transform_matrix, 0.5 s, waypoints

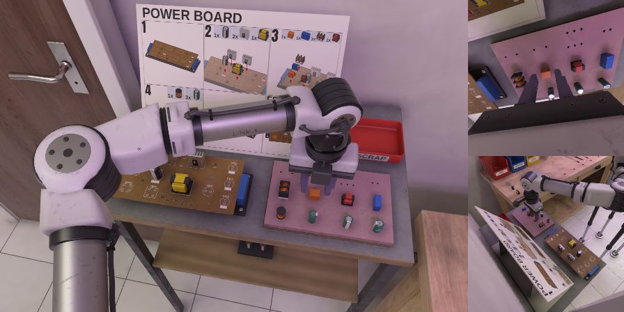R 766 -15 50, 0 0 -100, 31 -95 0, 34. Camera 376 -95 675, 49 33 -80, 49 -87 -6
matrix: 0.950 0.311 -0.001 0.766 0.311 -0.950 0.000 -0.015 -0.001 -0.001 -1.000 0.050; gripper: 0.034

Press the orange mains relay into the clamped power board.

matrix: 0.950 0.311 -0.001 0.767 0.311 -0.950 0.000 -0.015 -0.001 0.000 -1.000 0.031; gripper: 0.009
